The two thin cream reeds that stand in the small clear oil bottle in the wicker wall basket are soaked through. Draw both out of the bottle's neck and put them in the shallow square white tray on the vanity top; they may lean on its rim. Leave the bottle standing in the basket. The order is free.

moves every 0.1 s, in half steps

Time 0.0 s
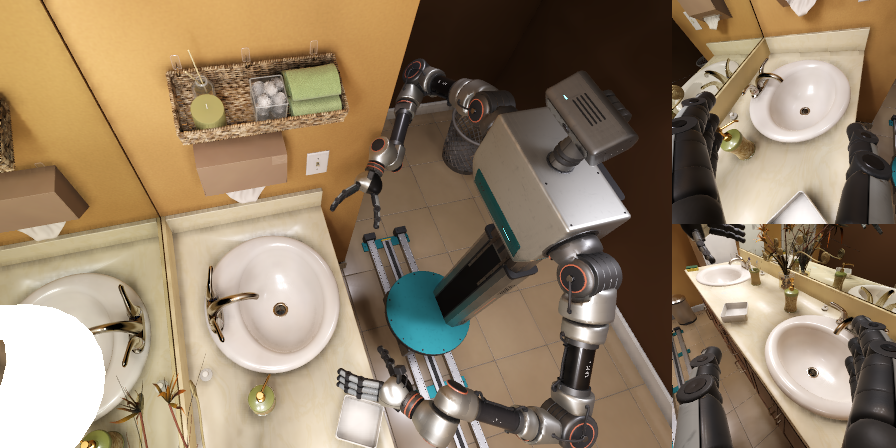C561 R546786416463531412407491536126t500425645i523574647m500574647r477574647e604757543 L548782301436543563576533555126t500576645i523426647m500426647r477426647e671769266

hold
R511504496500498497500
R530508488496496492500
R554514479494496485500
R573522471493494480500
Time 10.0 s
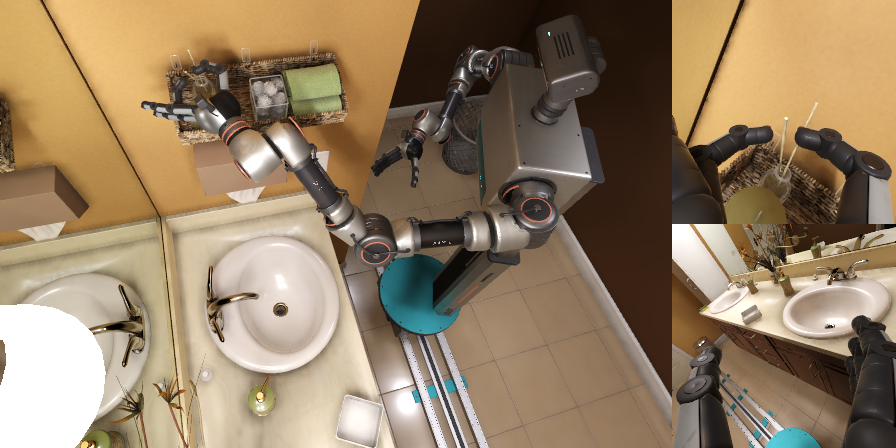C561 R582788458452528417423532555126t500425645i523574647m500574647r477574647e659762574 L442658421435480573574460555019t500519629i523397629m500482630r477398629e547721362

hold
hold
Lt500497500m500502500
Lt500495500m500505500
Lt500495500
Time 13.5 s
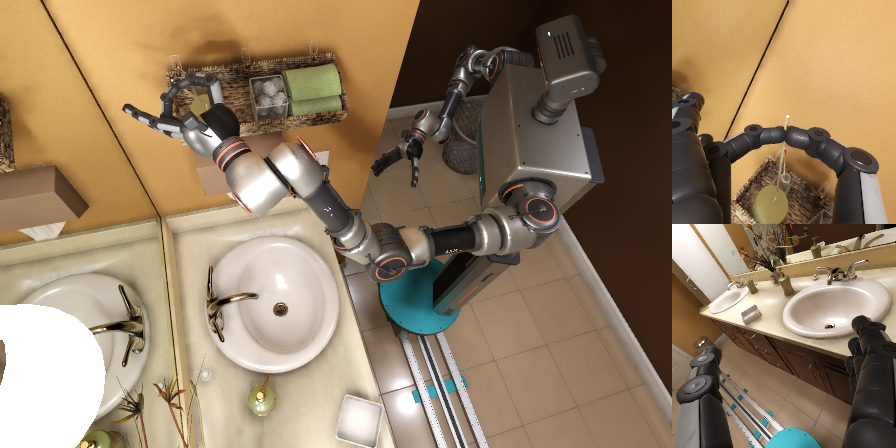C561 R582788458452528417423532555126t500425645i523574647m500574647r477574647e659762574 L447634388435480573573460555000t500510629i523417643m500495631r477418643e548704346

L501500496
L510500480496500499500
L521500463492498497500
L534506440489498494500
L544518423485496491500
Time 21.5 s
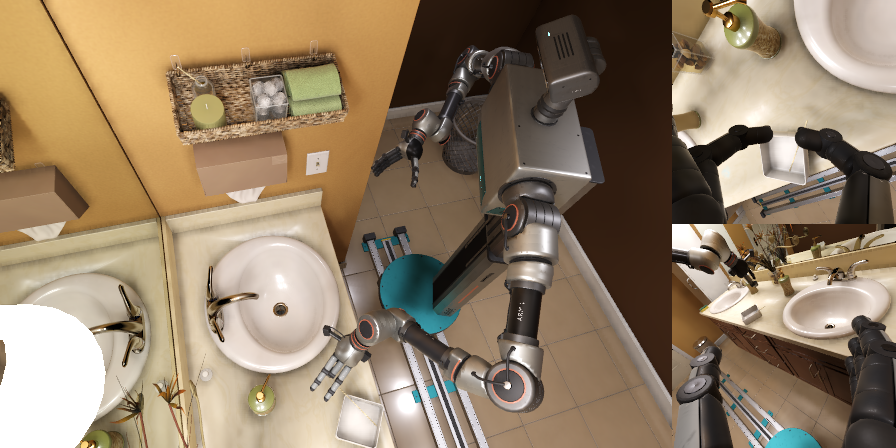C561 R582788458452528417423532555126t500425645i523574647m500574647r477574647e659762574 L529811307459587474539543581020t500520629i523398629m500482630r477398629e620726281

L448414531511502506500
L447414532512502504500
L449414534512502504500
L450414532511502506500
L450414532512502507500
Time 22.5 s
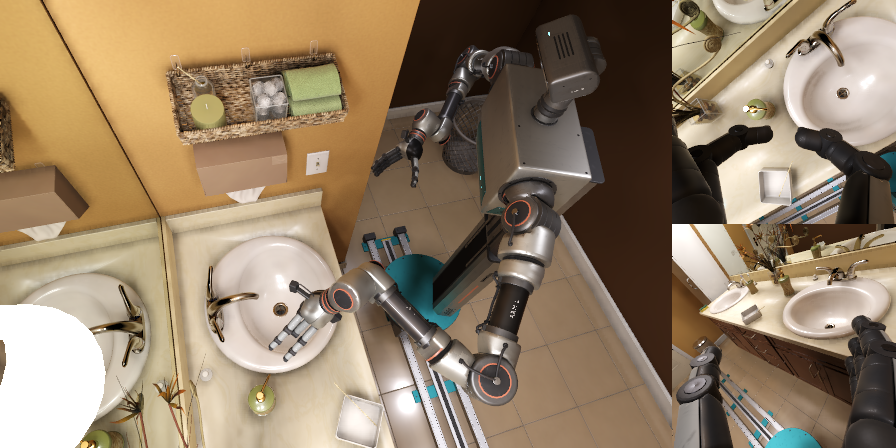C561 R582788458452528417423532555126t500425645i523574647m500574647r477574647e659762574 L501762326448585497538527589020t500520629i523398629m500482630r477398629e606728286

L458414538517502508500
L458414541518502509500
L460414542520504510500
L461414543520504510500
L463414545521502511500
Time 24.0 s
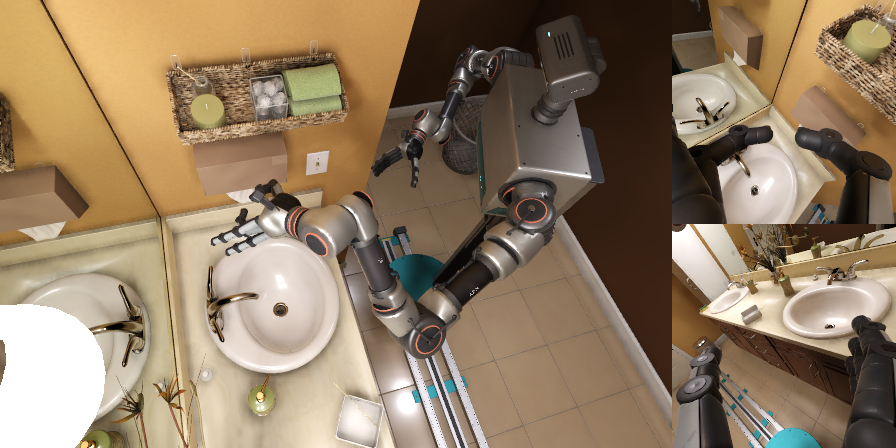C561 R582788458452528417423532555126t500425645i523574647m500574647r477574647e659762574 L474690368428546552547478585020t500520629i523398629m500482630r477398629e569727311

L473416555531504516500
L473418555531504516500
L472422556529504515500
L468428561528502516500
L464436566526502515500
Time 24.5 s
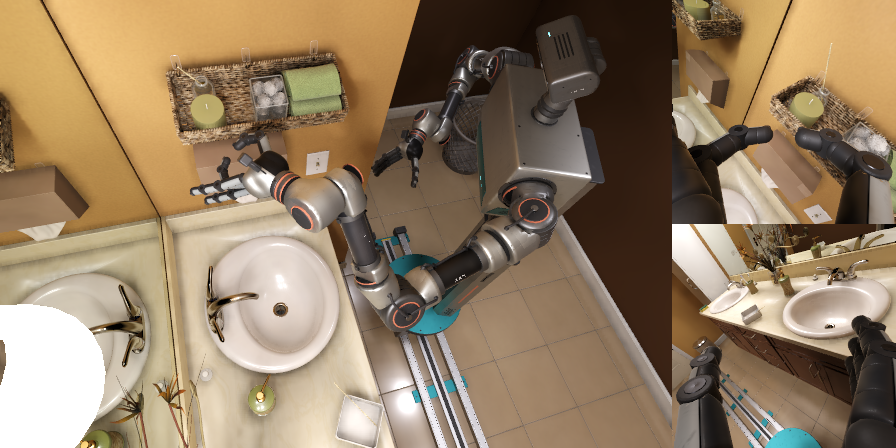C561 R582788458452528417423532555126t500425645i523574647m500574647r477574647e659762574 L465668384426520564554463575020t500520629i523398629m500482630r477398629e559724325

L461446571525502514500
L457458573523502513500
L455468574521502511500
L455478574520502510500
L455488571517502508500e482496559
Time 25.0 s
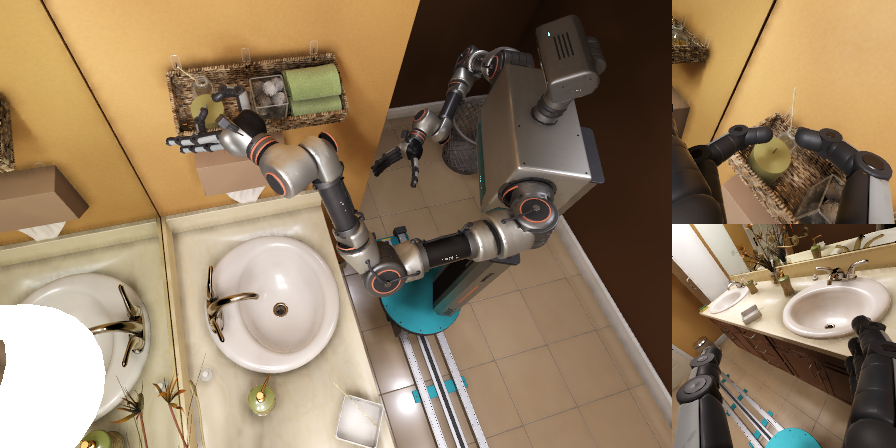C561 R582788458452528417423532555126t500425645i523574647m500574647r477574647e659762574 L453658404427500568561454565020t500520629i523398629m500482630r477398629e550723344

L456494567512500507500
L465498552511500506500
L478500536508500503500
L489502517
hold
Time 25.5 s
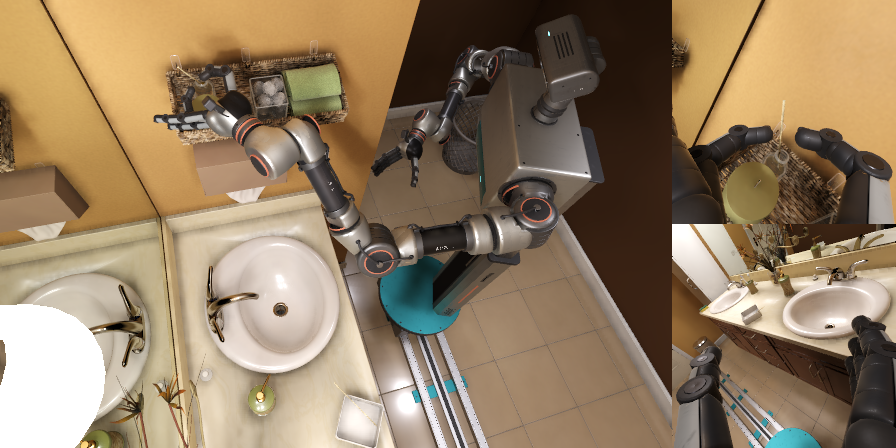C561 R582789458452528417423532555126t500425645i523574647m500574647r477574647e659762574 L447657415428493569563452561020t500520629i523398629m500482630r477398629e548721355

hold
hold
L494498505498500496500
L485498513495500494500
L476498522493500492500
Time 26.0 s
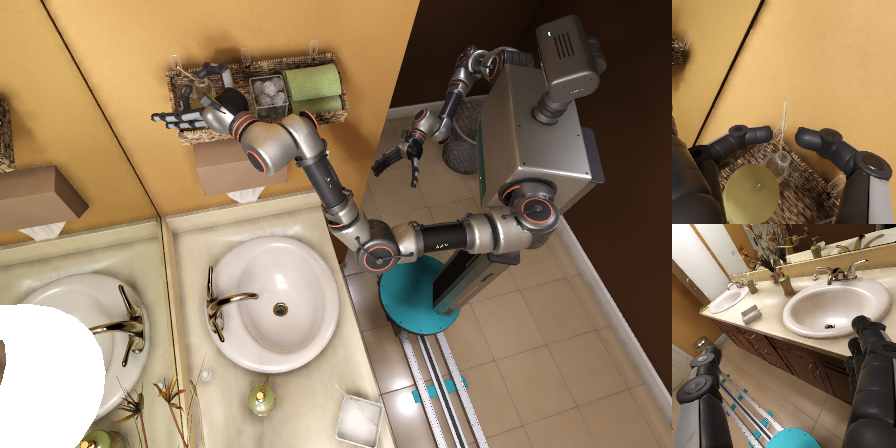C561 R582788458452528417423532555126t500425645i523574647m500574647r477574647e659762574 L445657417427497569561451562020t500520629i523398629m500482630r477398629e547718357

L472498526495500494500
L473500525
L478500519498498499500
L490500510
hold
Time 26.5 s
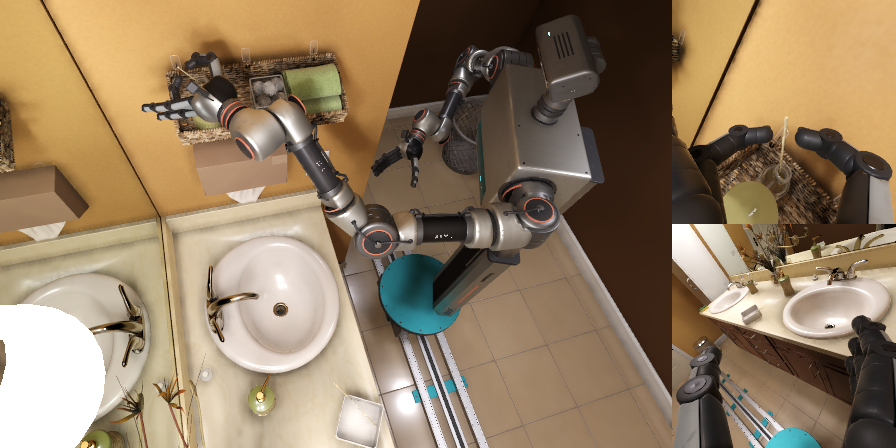C561 R582789458452528417423532555126t500425645i523574647m500574647r477574647e659762574 L439657422427500568560451564020t500520629i523398629m500482630r477398629e546711363

hold
hold
Lt500497500m500502500
Lt500495500m500505500
hold
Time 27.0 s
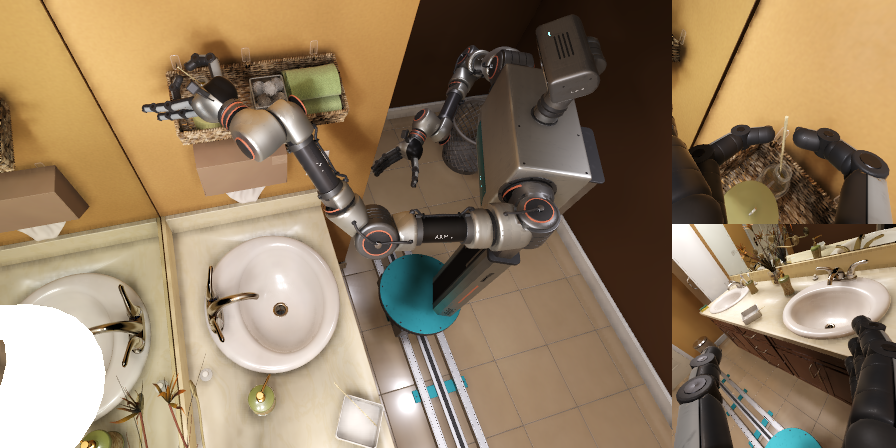C561 R582788458452528417423532555126t500425645i523574647m500574647r477574647e659762574 L439657422427500568560451564014t500517629i523398629m500485630r477398629e546711363

Lt500496500m500505500
Lt500497500m500505500
Lt500497500m500505500
Lt500497500m500505500
Lt500496500m500505500
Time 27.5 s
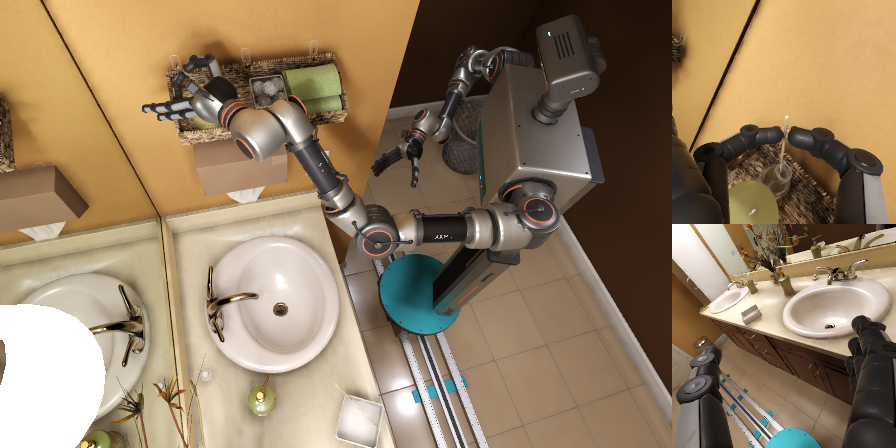C561 R582788458452528417423532555126t500425645i523574647m500574647r477574647e659762574 L439657422427500568560451564003t500512629i523398629m500492630r477398629e546711363

Lt500496500m500505500
Lt500496500m500503500
Lt500496500
Lt500500499m500502499
L498496499t500498498i500503503m500505497r500503502
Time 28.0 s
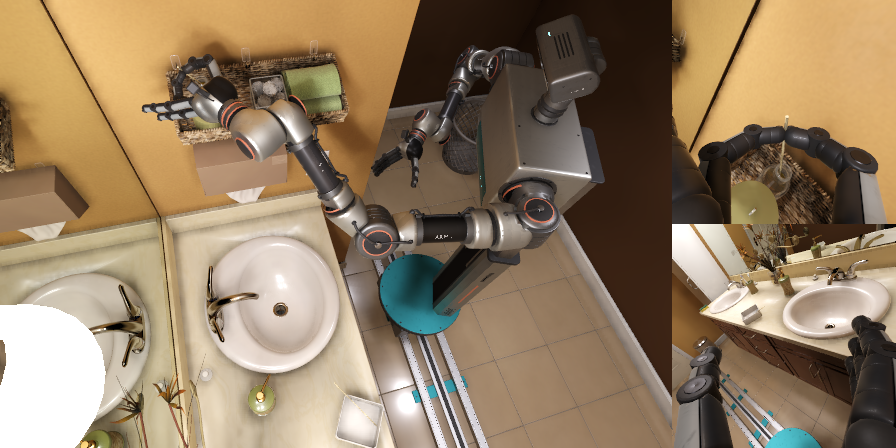C561 R582788458452528417423532555126t500425645i523574647m500574647r477574647e659762574 L439657422427500568560451564000t500510629i523398629m500494631r477398629e546711363

L497484490i500505505m500506496r500506505
L495468481t500497498i500506505m500506497r500506505
L493452470i500506505r500506505
L492444464i500506505r500506505
L492440461i500507505r500507505
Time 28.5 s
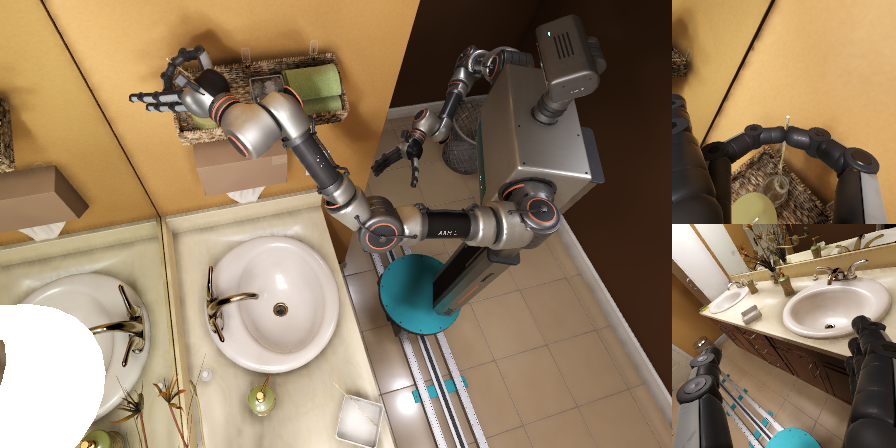C561 R582788458452528417423532555126t500425645i523574647m500574647r477574647e659762574 L437646415427500568560451564000t500510629i523406636m500495631r477406637e545702362

L492440458i500505503
L498446448
L507456435i500503502r500503501
L515470425i500505503r500503502
L519480423r500504502
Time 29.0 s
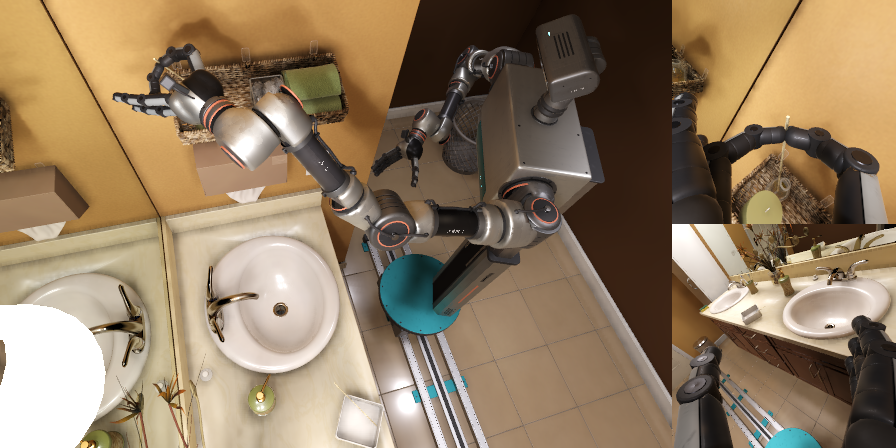C561 R582788458452528417423532555126t500425645i523574647m500574647r477574647e659762574 L439634398427500568560451564000t500510629i523413641m500495631r477413641e547689358

L516488439
L511492460
L505496484i500502501r500503501
hold
L500500503
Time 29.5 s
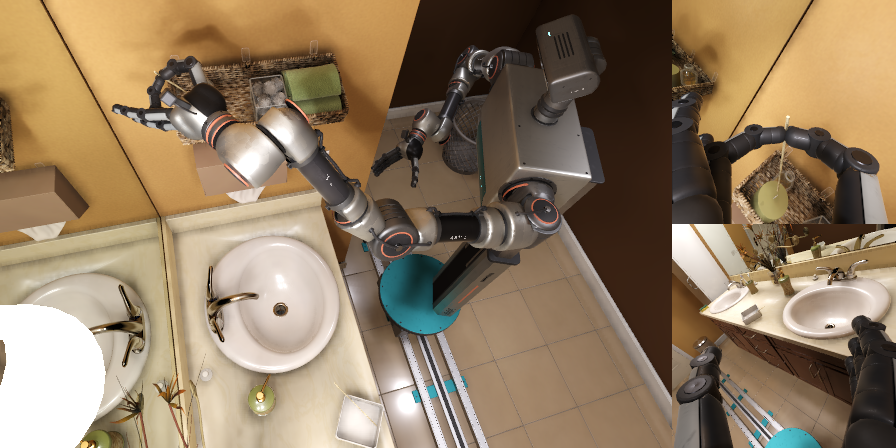C561 R582788458452528417423532555126t500425645i523574647m500574647r477574647e659762574 L441632390427500568560451564000t500510629i523416642m500495631r477418643e548688352

Le500498493
hold
hold
hold
hold
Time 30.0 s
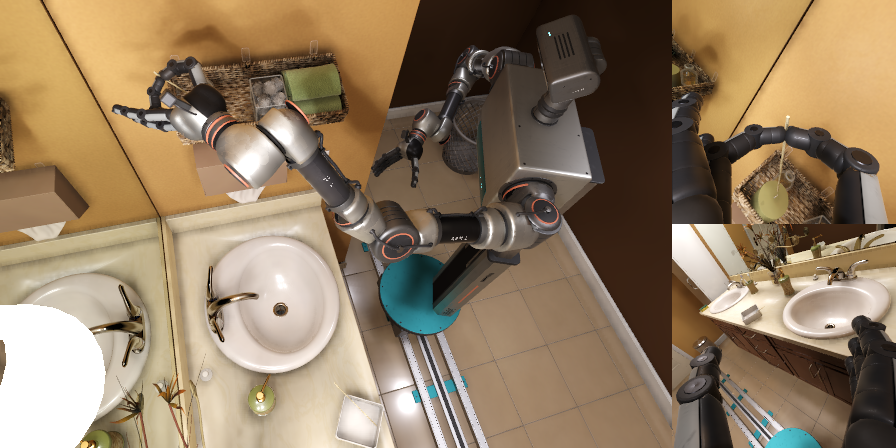C561 R582788458452528417423532555126t500425645i523574647m500574647r477574647e659762574 L441632390427500568560451564000t500510629i523416643m500495631r477418643e549688351

hold
L499500502
hold
L500500500
hold
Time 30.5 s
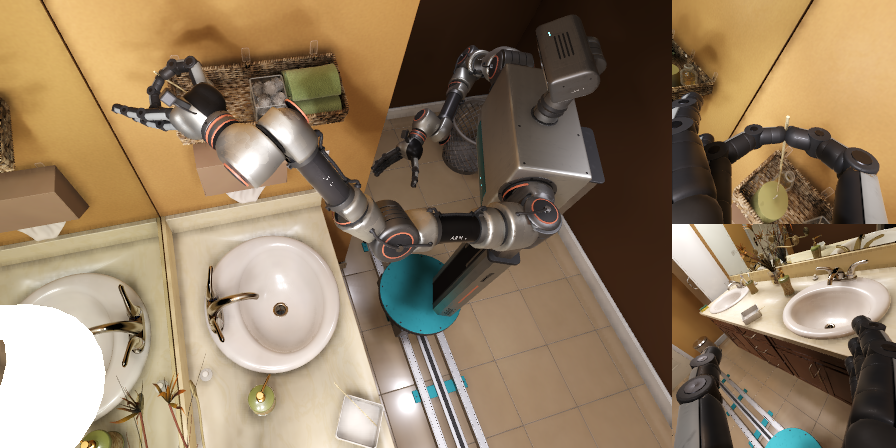C561 R582788458452528417423532555126t500425645i523574647m500574647r477574647e659762574 L441632390427500568560451564000t500510629i523416643m500495631r477418643e549688351

hold
L509500485498500499500
L520500465495500496500
L534506440491498495500
L545516426488498493500
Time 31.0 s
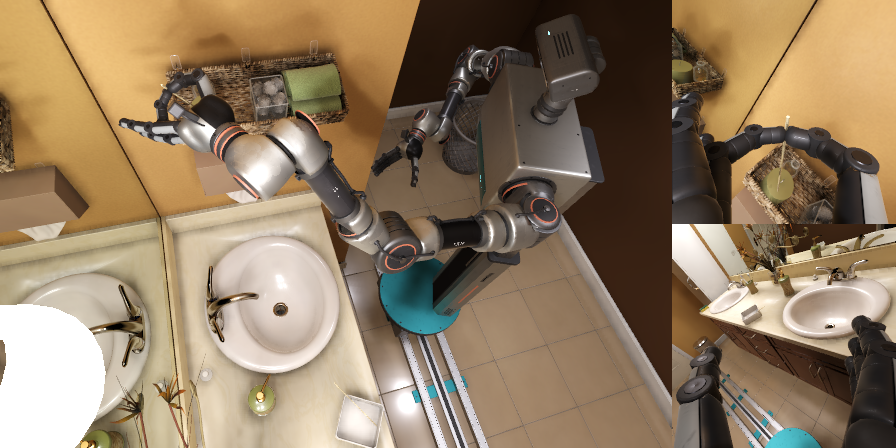C561 R582789458452528417423532555126t500425645i523574647m500574647r477574647e659762574 L446634381426506567557453567000t500510629i523416643m500495631r477418643e550690346

L549532419482498491500
L549548427477498487500
L545566441474496485500
L543580455472496484500
L538588464471496485500e524538446
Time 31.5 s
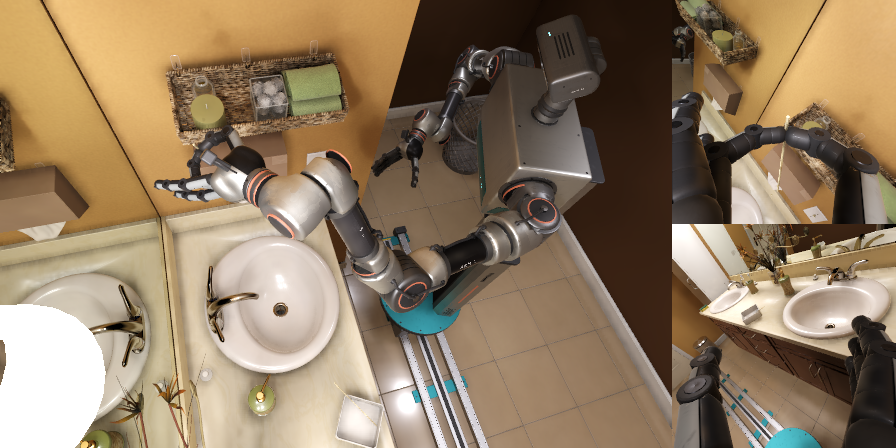C561 R582788458452528417423532555126t500425645i523574647m500574647r477574647e659762574 L459650364425529560549463579000t500510629i523416643m500495631r477418643e555700329

L536592467469496484500e528536448
L534594468471496482500e527532455
L534594468472496484500e530532455
L534594468472496484500e528532461
L535594471471496482500e530532465
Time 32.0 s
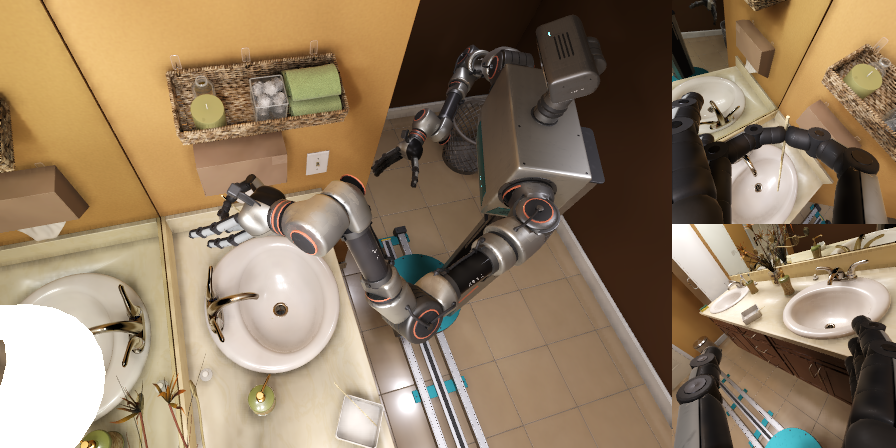C561 R582788458452528417423532555126t500425645i523574647m500574647r477574647e659762574 L469677355428553545540479589000t500510629i523416643m500495631r477418643e563710316

L535594471472496484500e531526463
L535592471472496484500
L536592470474496485500
L533594470475496486500
L533594470477496484500
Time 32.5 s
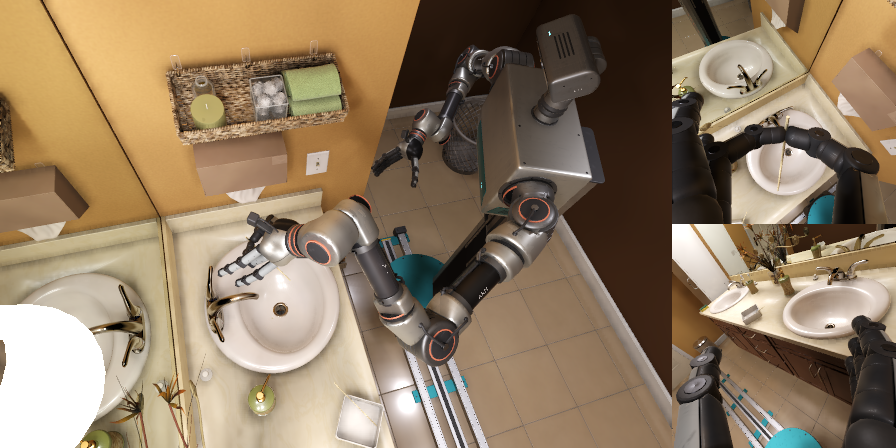C561 R582788458452528417423532555126t500425645i523574647m500574647r477574647e659762574 L478703346435572526535497594000t500510629i523416643m500495631r477418643e573719305

L533592470477496484500
L535594471477498487500
L535594471479498489500
L534592468481496488500
L534594468481496488500e542510472
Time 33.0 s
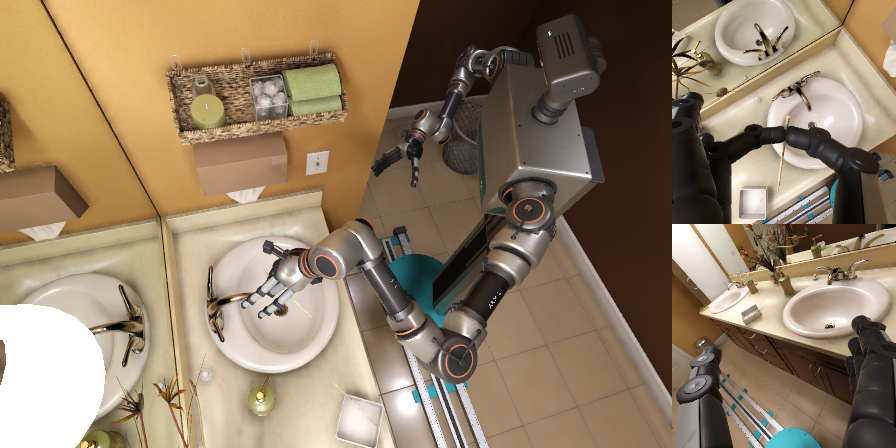C561 R582788458452528417423532555126t500425645i523574647m500574647r477574647e659762574 L488729337443582508532513594000t500510629i523416643m500495631r477418643e584725297

L535594471481496488500
L535594471483496489500
L533594470485498491500
L536594470485498491500
L536592470483498492500
